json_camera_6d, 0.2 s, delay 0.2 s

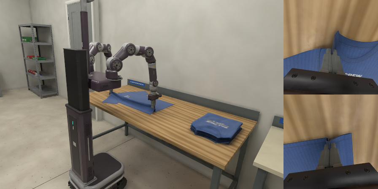R 104 112 1580, 0 95 30, -68 22 -70, 5. L -349 -30 1983, -2 94 33, 68 -22 69, 4. Base. Camera 617, 4 -96 -29
{"right": {"position": [0.104, 0.112, 1.580], "rotation": [0.730, 0.208, -0.651, -0.684, 0.221, -0.695], "gripper": 0.005}, "left": {"position": [-0.349, -0.030, 1.983], "rotation": [-0.729, -0.240, 0.641, 0.684, -0.224, 0.694], "gripper": 0.004}, "base": [0.000, 0.000, 0.000]}

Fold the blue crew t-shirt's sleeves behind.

{"right": {"position": [0.126, 0.069, 1.589], "rotation": [0.729, 0.195, -0.656, -0.683, 0.269, -0.679], "gripper": 0.000}, "left": {"position": [-0.327, -0.073, 1.993], "rotation": [-0.729, -0.250, 0.637, 0.684, -0.270, 0.678], "gripper": 0.000}, "base": [0.000, 0.000, 0.000]}
